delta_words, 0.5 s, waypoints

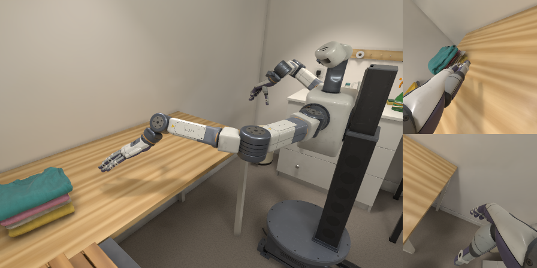R 342 384 1296, -8 99 -6, -66 0 75, 96, tips 15 -12 123, 21 106 124, 4 106 125, -13 107 121, -28 103 103. L -264 485 722, -12 99 -4, 96 13 25, 30, tips 56 -104 74, 26 -144 97, 4 -153 102, -17 -142 101, -40 -123 85. Base. Camera 1315, 0 42 91, 100 -1 0

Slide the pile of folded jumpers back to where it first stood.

R right 0t500500500i500501500m500500500r500500500l500501500 L right 94 up 125 away 26 tipaway 2 ccw 1 tipright 7 close 1m500500500r499497496l500500500 B500500500
